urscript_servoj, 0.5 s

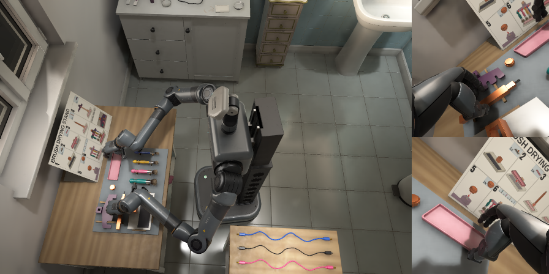R joints 43 37 -54 95 22 -75 69, 648 -106 55, 1 1 -100, 99 -15 0, 68, tips 17 5 124, 27 89 125, 6 89 125, -13 40 67. L joints 28 48 -38 106 32 -66 40, 616 197 63, 0 1 -100, -99 15 0, 30, tips 17 -23 123, 26 -70 124, 6 -70 124, -13 -40 67. Torso joints 601. Base. Camera 204 591 1597, -4 -44 -90, -99 10 -1
servoj([0.7500, 0.6392, -0.9435, 1.6526, 0.3769, -1.3137, 1.2029]) # right
rq_move(75) # right
set_thumb([0.017, 0.005, 0.124]) # right
set_index([0.027, 0.089, 0.125]) # right
set_middle([0.006, 0.089, 0.125]) # right
set_ring([-0.013, 0.040, 0.067]) # right
servoj([0.4826, 0.8369, -0.6571, 1.8567, 0.5559, -1.1604, 0.7010]) # left
rq_move(175) # left
set_thumb([0.017, -0.023, 0.123]) # left
set_index([0.026, -0.070, 0.124]) # left
set_middle([0.006, -0.070, 0.124]) # left
set_ring([-0.013, -0.040, 0.067]) # left
set_torso([0.601])
set_base([0.000, 0.000, 0.0000])

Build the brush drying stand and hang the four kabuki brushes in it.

servoj([0.7366, 0.6093, -0.9661, 1.5812, 0.3529, -1.2610, 1.2027]) # right
rq_move(97) # right
set_thumb([0.017, 0.009, 0.124]) # right
set_index([0.027, 0.085, 0.125]) # right
set_middle([0.006, 0.084, 0.125]) # right
servoj([0.4522, 0.8196, -0.6750, 1.8145, 0.5276, -1.0951, 0.6884]) # left
rq_move(195) # left
set_thumb([0.017, -0.027, 0.123]) # left
set_index([0.026, -0.067, 0.124]) # left
set_middle([0.006, -0.065, 0.124]) # left
set_base([0.000, 0.000, -0.0002])
